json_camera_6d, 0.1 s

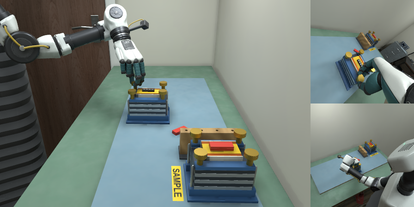R -68 -74 837, 1 91 41, 49 35 -80, 15, tips 11 31 124, 26 60 125, 7 63 125, -10 43 56, -22 42 51. Base. Camera 398, -1 -91 -41
{"arm": {"position": [-0.068, -0.074, 0.837], "rotation": [0.872, -0.212, 0.440, 0.489, 0.353, -0.798], "gripper": 0.015, "thumb": [0.011, 0.031, 0.124], "index": [0.026, 0.060, 0.125], "middle": [0.007, 0.063, 0.125], "ring": [-0.010, 0.043, 0.056], "little": [-0.022, 0.042, 0.051]}, "base": [0.000, 0.000, 0.000]}

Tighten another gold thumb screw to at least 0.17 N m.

{"arm": {"position": [-0.068, -0.074, 0.836], "rotation": [0.871, -0.213, 0.443, 0.491, 0.355, -0.795], "gripper": 0.001, "thumb": [0.013, 0.037, 0.122], "index": [0.025, 0.057, 0.124], "middle": [0.006, 0.060, 0.124], "ring": [-0.010, 0.043, 0.056], "little": [-0.021, 0.042, 0.051]}, "base": [0.000, 0.000, 0.000]}
